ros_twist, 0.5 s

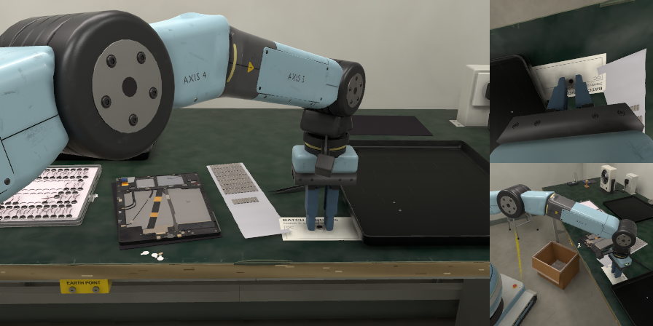R 289 -918 13, 0 0 -100, 71 71 0, 18. Camera -152 -255 436, 62 -68 -38, -73 -68 2

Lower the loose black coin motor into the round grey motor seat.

twist: {linear: {x: 0.000, y: 0.000, z: 0.000}, angular: {x: 0.00, y: 0.00, z: 0.00}}
gripper: {position: 0.014}
